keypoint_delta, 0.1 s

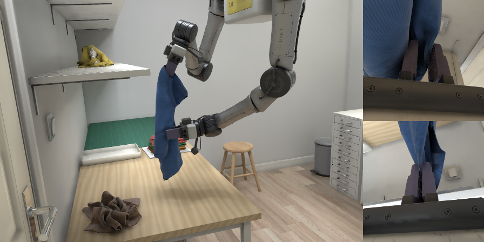R -54 65 1199, -44 89 -12, 18 -4 -98, 3. L -67 304 1151, -99 8 -12, 12 0 -99, 19. Base. Camera 576, -1 22 98, 100 6 0

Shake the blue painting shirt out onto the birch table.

R500500500501500496499500504 L499500500498500520502500482
